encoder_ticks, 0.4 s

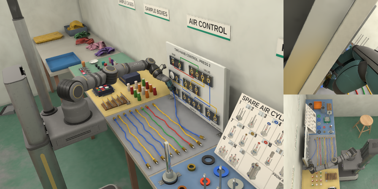R joints -30 95 -72 20 15 86 120, 643 26 91, 27 -36 -89, -12 -93 34, 0, tips 7 32 103, 18 47 106, 4 42 103. Torso joints 580. Base. Camera -108 -1256 881, 35 81 -48, 88 -45 -12
1703,3129,1231,2277,2215,3022,3412,0,7,32,103,18,47,106,4,42,103,580,0,0,2048

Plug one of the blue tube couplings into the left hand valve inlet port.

1644,3111,1234,2388,2216,2967,3401,3,7,31,103,17,50,106,4,44,103,581,0,0,2048
